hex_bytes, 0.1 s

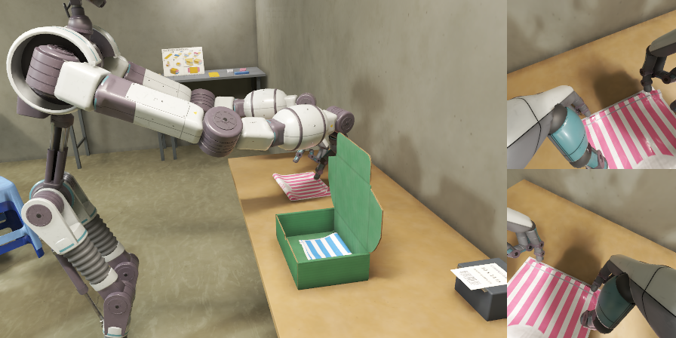R 240 610 1461, -56 83 8, 82 53 19, 30, tips 21 23 154, 22 93 155, 9 54 92. L 196 613 1637, -47 83 -30, -83 -53 -18, 62, tips 22 -1 154, 22 -112 156, 9 -55 91. Base. Camera 666, -2 36 93, 100 5 0

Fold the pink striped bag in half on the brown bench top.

80A7BE7757328017E3BB980080080080080080080080080083082977A8CA7EF81C6AB8008008007FF811804800800800800800800
